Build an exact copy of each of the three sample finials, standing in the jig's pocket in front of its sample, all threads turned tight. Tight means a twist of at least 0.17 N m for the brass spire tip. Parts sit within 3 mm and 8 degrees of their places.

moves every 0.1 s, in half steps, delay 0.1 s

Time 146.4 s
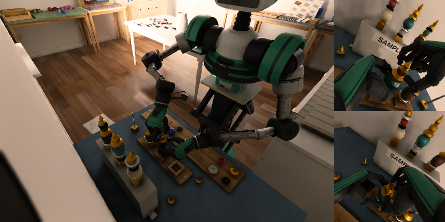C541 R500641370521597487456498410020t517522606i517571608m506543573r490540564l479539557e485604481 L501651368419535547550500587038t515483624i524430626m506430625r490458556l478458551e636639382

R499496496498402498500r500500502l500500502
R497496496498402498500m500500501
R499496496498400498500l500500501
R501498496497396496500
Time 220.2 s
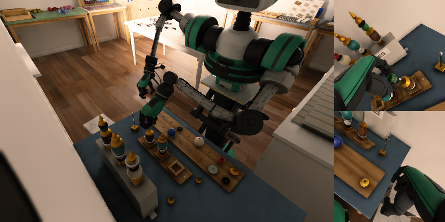C541 R478656465516598487436500423026t516518606i516576608m507543574r490540566l479539560e509552548 L487634384500600500576500565022t515471624i524433625m506434624r490457556l478458551e578612364

L494506509
L499508504
L500508502
L502508500
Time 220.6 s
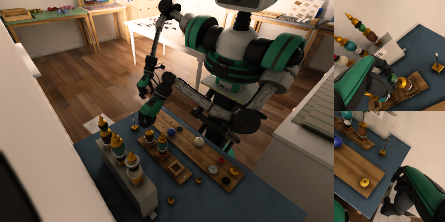C541 R478656465516598487436500423026t516518606i516576608m507543574r490540566l479539560e509552548 L486636385500600500576500565022t515471624i524433625m506434624r490457556l478458551e578613365

L500506500
L500504500
L500502500
hold
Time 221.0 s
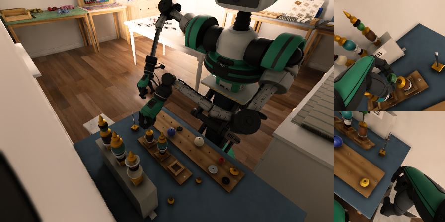C541 R478656465516598487436500423026t516518606i516576608m507543574r490540566l479539560e509552548 L486637385500600500576500565022t516471624i524433625m506434624r490457556l478458551e578613365

hold
hold
L500508500
L500520500
L500534500
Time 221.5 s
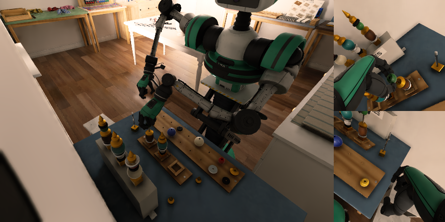C541 R478656465516598487436500423026t516518606i516576608m507543574r490540566l479539560e509552548 L486639385500600500576500565022t516471624i524433625m506434624r490457556l478458551e579614365

L500538498t501492498i499506498m500503498
L502534498t500497500i500502500m500501500
L502524500t500501500i500499500m500499500
Lt500501500i500498500m500498501
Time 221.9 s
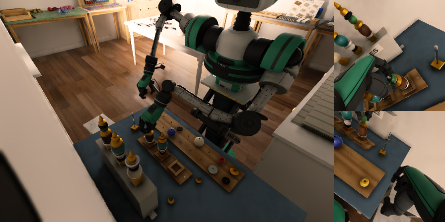C541 R478656465516598487436500423026t516518606i516576608m507543574r490540566l479539560e509552548 L486645385500600500576500565024t515472624i524432626m506434625r490457556l478458551e580616366

L500504500t500501500i500498500m500498500
Lt500502500i500497500m500497500
Lt500506500i500495500m500494500r500501501l500501501
Lt500506500r500503503l500501504
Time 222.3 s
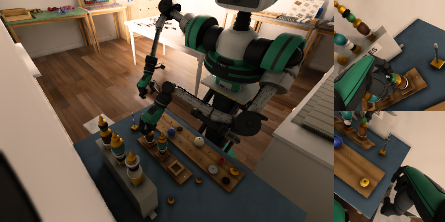C541 R478656465516598487436500423026t516518606i516576608m507543574r490540566l479539560e509552548 L486646385500600500576500565030t515475624i524429625m506430625r490457556l478459551e581616366

Lt500505500r500502506l500501503
Lr500501504l501501505
L500492500t500504500i500497500m500497500r500500503l501501504
L500480500r500500502l501501504
